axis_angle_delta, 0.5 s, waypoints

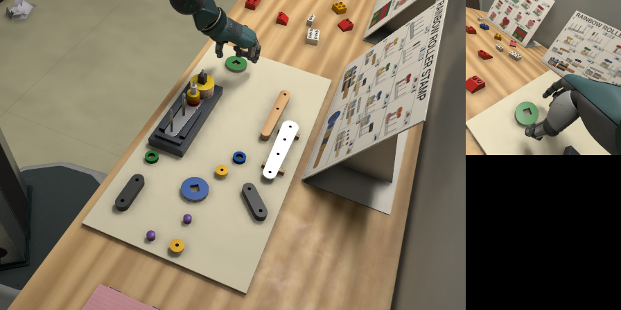R 575 34 57, 11 28 -96, 93 -36 0, 47, tips 15 4 124, 15 89 125, 6 44 74. Base. Camera 289 -805 763, 22 59 -78, 97 -24 10

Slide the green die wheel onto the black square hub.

position: 0.4 1.3 -2.4; rotation: 0.07 -0.02 1.00 1.1; gripper: 4.2; thumb: 0.0 0.5 0.0; index: 0.0 -0.5 0.0; middle: 0.0 -0.1 0.0
base: 0.0 0.0 0.0
